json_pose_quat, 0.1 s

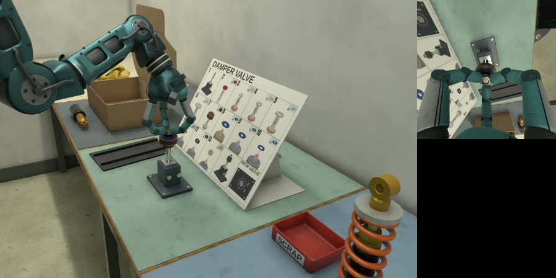R 450 68 148, 0 0 -100, -70 71 0, 16, tips 0 -18 136, 13 8 134, -14 8 135. Base. Camera 128 -654 501, 47 77 -42, 86 -51 3
{"arm": {"position": [0.450, 0.068, 0.148], "rotation": [0.001, -0.380, 0.925, 0.002], "gripper": 0.016, "thumb": [0.000, -0.018, 0.136], "index": [0.013, 0.008, 0.134], "middle": [-0.014, 0.008, 0.135]}, "base": [0.000, 0.000, 0.000]}

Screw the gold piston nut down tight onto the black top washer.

{"arm": {"position": [0.450, 0.067, 0.148], "rotation": [0.001, -0.137, 0.991, -0.003], "gripper": 0.001, "thumb": [0.000, -0.018, 0.135], "index": [0.014, 0.009, 0.134], "middle": [-0.014, 0.008, 0.134]}}
